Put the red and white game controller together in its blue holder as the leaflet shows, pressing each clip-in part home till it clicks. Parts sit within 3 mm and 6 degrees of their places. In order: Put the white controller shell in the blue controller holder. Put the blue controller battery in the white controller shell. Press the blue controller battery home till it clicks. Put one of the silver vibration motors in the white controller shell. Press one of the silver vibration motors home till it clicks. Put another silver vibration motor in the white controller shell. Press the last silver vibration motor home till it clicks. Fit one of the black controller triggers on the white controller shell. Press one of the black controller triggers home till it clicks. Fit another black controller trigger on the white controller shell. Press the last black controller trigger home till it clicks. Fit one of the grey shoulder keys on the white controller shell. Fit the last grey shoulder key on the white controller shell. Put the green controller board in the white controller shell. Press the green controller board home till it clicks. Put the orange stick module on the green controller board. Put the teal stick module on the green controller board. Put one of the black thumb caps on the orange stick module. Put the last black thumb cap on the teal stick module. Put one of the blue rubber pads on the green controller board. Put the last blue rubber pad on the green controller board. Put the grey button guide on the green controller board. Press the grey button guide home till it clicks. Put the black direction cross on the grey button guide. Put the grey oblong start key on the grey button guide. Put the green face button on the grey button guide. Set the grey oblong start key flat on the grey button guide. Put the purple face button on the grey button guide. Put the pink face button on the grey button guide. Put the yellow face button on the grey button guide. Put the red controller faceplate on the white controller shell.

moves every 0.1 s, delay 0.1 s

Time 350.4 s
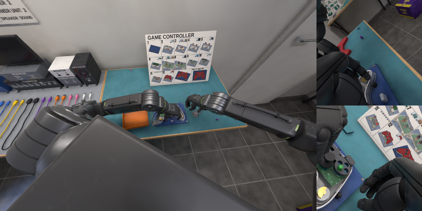C559 R541630323500600500462500593008t513529605i520549605m506550605r492534555l482533550e607570255 L517632307505600500401505487029t513490605i512433605m506463562r491466556l482467550e419607303 E529559

Lt500490500i500506500
Lt500495500i500506500
Lt500497500
Lt500498499
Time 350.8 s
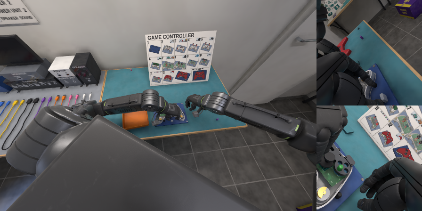C559 R541630323500600500462500593008t513529605i520549605m506550605r492534555l482533550e607570254 L517632307505600500401505487014t513479605i512443606m506463562r491466556l482467550e419607303 E529559

Lt500493498i501507498m500500499r500500498l501500499
Lt500498500i500503500m500500501r501500500l501500500
Lt500496499i501505499m500500499r500500499l501500499
Lt500497499m500500497r500500498l500500498
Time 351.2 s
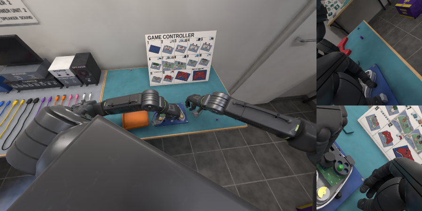C559 R541630323500600500462500593008t513529605i520549605m506550605r492534555l482533550e607570255 L517632307505600500401505487007t513475604i513448605m506463562r492466555l482467549e419607303 E529559

L500500499500502500500t500501500i500497500m500500501r500500501l500500501
L500501499500504500500t500503501i499495501m500500501
L500503500500507501500
L500504500500508500500m500500501
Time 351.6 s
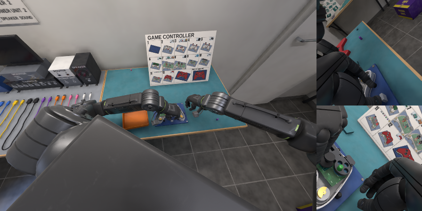C559 R541630323500600500462500593008t513529605i520549605m506550605r492534555l482533550e607570255 L517632307505600500401505491009t513476604i513445605m506463562r492466556l482467550e419607304 E529559

L500507500500509500500
L500509500500508500500
L500512499500506500500
L499514499
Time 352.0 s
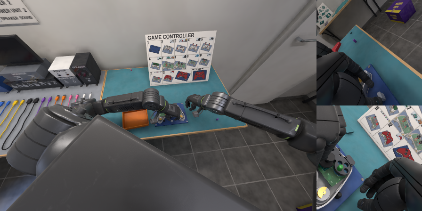C559 R541630323500600500462500593008t513529605i520549605m506550605r492534555l482533550e607570254 L517635307505600499400505500010t513477604i513445605m506463563r492466556l482467550e419606305 E529559

L500512499
L500509499
L500505499
hold
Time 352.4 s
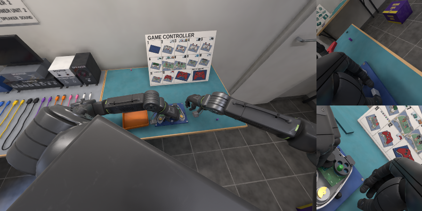C559 R541630323500600500462500593008t513529605i520549605m506550605r492534555l482533550e607570254 L517639307505600499400505501010t513477604i513445605m506463563r492466556l482467550e419606304 E529559

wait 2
Li500501500
Lt500495500i501505500
hold
Li501506500
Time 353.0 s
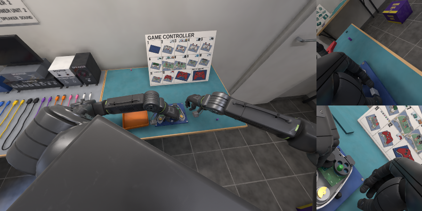C559 R541630323500600500462500593008t513529605i520549605m506550605r492534555l482533550e607570254 L517639307505600499400505501005t513473604i513449606m506463563r492466556l482467550e418606304 E529559

Lt500496500i500505500
Lt500499500i500502500
L500500500t500495498i500505498m500500499r500500499l500500499
Lt501493498i501507497m500500497r500500497l500500498
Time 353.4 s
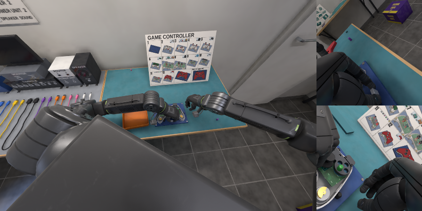C559 R541630323500600500462500593008t513529605i520549605m506550605r492534555l482533550e607570255 L517639307505600499400505501003t513472605i513451606m506463563r492466556l482467550e418606304 E529559

hold
L500499499t500491498i501508498m500500497l501500498
Lm500500497r500500498l501500498
Lr500500498
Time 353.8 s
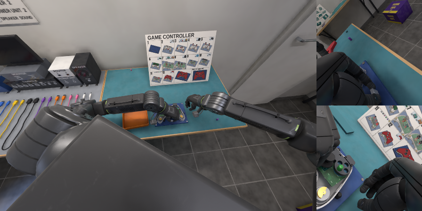C559 R541630323500600500462500593008t513529605i520549605m506550605r492534555l482533550e607570254 L517639307505600499400505501002t512471604i513451606m506463559r492466553l483467547e418606304 E529559

hold
Lt501492498m500500497r500500498l500500498
hold
hold
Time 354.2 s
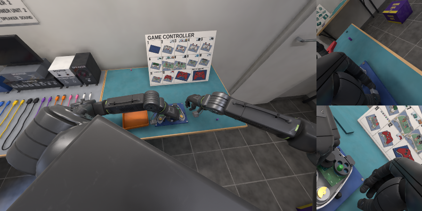C559 R541630323500600500462500593008t513529605i520549605m506550605r492534555l482533550e607570254 L517639307505600499400505501002t512471605i513451606m506463556r492467550l482467545e418606304 E529559

L500496499m500500498r499499499l500499499
L500492499
L500483499
L500476501
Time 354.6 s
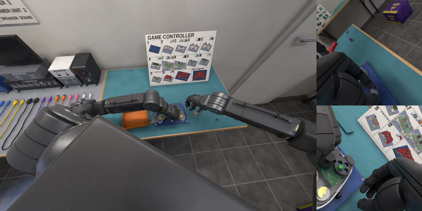C559 R541630323500600500462500593008t513529605i520549605m506550605r492534555l482533550e607570254 L517636307505600499400505501002t512471605i513451606m506463554r491466549l482466544e419606305 E529559

L498474508500498500500r500499499l500499499
L497476517500496500500
L495484528500494500500
L495491535500492500500
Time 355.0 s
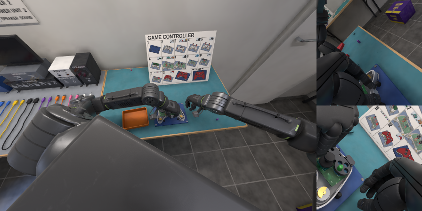C559 R541630323500600500462500593008t513529605i520549605m506550605r492534555l482533550e607570255 L516629312505600500400505498002t512471605i513451606m506463554r491465549l482465544e419603308 E529559

L494497536500492500500
L495499531501493500500
L496502523501495500500
L497505514501496500500
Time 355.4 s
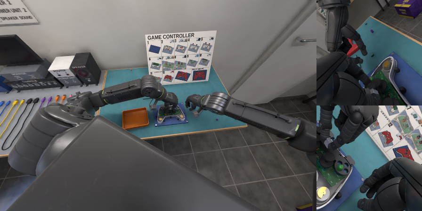C559 R541630323500600500462500593008t513529605i520549605m506550605r492534555l482533550e607570254 L515628323505600500401505490002t512471605i513451606m506463554r491465548l482465544e418600310 E529559

L499507508
L500508503
L500505500
hold
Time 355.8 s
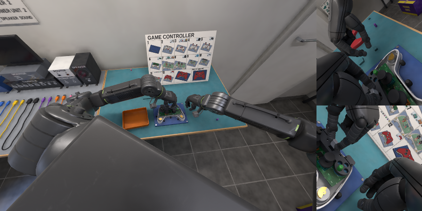C559 R541630323500600500462500593008t513529605i520549605m506550605r492534555l482533550e607570254 L514631325505600500401505488002t512471605i513451606m506463554r491465548l482465544e417601309 E529559

hold
hold
L500501499
L499502499
L499503499t502492497
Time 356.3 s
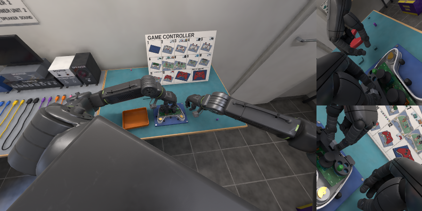C559 R541630323500600500462500593008t513529605i520549605m506550605r492534555l482533550e607570254 L514631325505600500401505488002t512471605i513451606m506463554r491465548l482465544e417601309 E529559

L500503499
L500503499
L500503498
L500503498
